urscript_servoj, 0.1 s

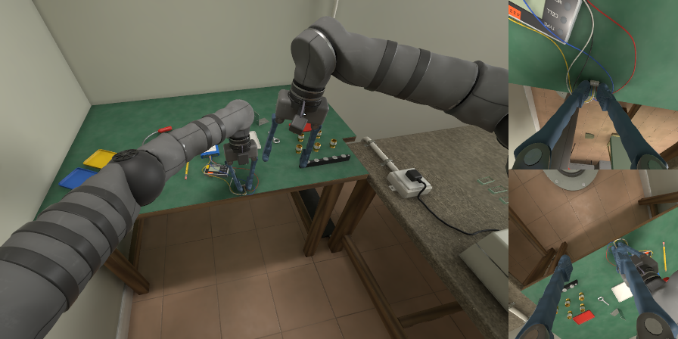R joints 94 37 -84 103 -118 109 -139, 516 -113 239, 2 14 -99, 16 98 14, 78. L joints 75 -4 -84 34 118 -107 83, 617 -8 19, -19 -3 -98, 17 -98 0, 13. Camera 100 -6 628, 70 -5 -72, -7 -100 0
servoj([1.6388, 0.6459, -1.4673, 1.7927, -2.0566, 1.9004, -2.4305]) # right
rq_move(94) # right
servoj([1.3030, -0.0741, -1.4745, 0.6014, 2.0677, -1.8733, 1.4413]) # left
rq_move(229) # left

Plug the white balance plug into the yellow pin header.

servoj([1.6374, 0.6425, -1.4683, 1.7892, -2.0580, 1.8986, -2.4299]) # right
rq_move(95) # right
servoj([1.3348, -0.0373, -1.4609, 0.6751, 2.0829, -1.9304, 1.3940]) # left
rq_move(248) # left
